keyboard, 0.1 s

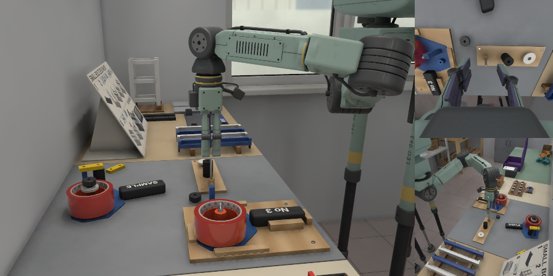R 2 286 855, 0 100 -1, -14 1 99, 55. Base. Camera 406, 0 30 95, 100 1 0

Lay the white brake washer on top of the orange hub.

> a2 f2 w24
